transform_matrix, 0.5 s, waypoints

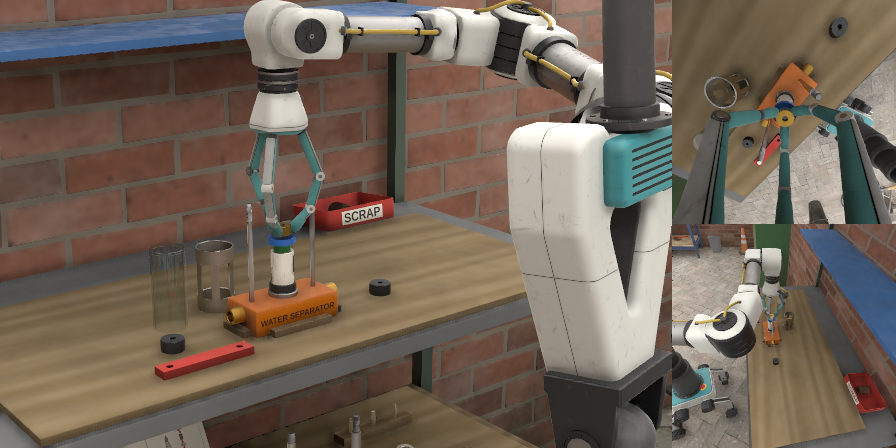R 591 -104 161, 0 0 -100, -100 9 0, 21, tips 0 -16 198, 16 9 199, -14 10 199. Base. Camera -491 1066 637, 61 -74 -29, -77 -64 -1
matrix: -0.093 -0.996 0.000 0.591 -0.996 0.093 0.004 -0.104 -0.004 0.000 -1.000 0.161; gripper: 0.021; thumb: 0.000 -0.016 0.198; index: 0.016 0.009 0.199; middle: -0.014 0.010 0.199
base: 0.000 0.000 0.000

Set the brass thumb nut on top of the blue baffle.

matrix: -0.453 -0.891 -0.002 0.591 -0.891 0.453 0.007 -0.103 -0.005 0.004 -1.000 0.159; gripper: 0.023; thumb: 0.000 -0.017 0.198; index: 0.016 0.010 0.199; middle: -0.015 0.010 0.199
